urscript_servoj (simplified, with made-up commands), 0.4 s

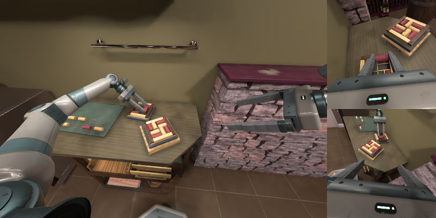R joints 57 52 -18 138 -83 86 7, 475 -167 1097, 35 68 -65, 92 -39 8, 128. L joints 65 53 -61 79 -61 78 -72, 657 283 885, 0 -74 -67, -100 0 0, 50. Torso joints 633. Base. Camera 137 21 1366, 73 18 -66, 24 -97 0
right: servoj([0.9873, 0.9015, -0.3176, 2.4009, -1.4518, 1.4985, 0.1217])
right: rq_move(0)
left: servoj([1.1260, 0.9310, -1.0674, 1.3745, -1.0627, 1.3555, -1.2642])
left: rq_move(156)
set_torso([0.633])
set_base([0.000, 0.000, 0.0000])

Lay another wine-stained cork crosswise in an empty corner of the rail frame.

left: servoj([1.1088, 0.9278, -1.0688, 1.3681, -1.0665, 1.3446, -1.2800])
left: rq_move(176)
set_base([0.000, 0.000, -0.0002])
